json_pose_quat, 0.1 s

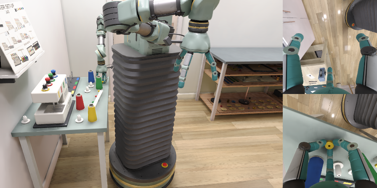R 177 -419 16, 0 0 -100, 50 86 0, 19, tips 0 -19 146, 15 8 147, -14 9 146. L 162 586 443, 0 0 -100, 0 -100 0, 142, tips 0 82 147, 71 -41 147, -71 -41 147. Base. Camera 615 1070 698, -42 -78 -46, -89 46 3
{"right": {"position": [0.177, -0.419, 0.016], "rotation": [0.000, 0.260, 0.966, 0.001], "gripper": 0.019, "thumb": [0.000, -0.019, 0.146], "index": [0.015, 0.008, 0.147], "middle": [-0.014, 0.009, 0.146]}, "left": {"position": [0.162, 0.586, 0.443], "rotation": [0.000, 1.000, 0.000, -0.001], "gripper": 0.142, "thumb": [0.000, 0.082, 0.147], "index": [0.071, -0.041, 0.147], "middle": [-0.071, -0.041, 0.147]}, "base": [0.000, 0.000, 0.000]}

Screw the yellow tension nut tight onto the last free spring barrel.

{"right": {"position": [0.185, -0.415, 0.047], "rotation": [-0.005, 0.230, 0.973, 0.001], "gripper": 0.004, "thumb": [0.000, -0.010, 0.142], "index": [0.003, 0.001, 0.141], "middle": [-0.004, 0.002, 0.141]}, "left": {"position": [0.163, 0.586, 0.443], "rotation": [0.000, 1.000, 0.000, -0.002]}, "base": [0.000, 0.000, -0.001]}
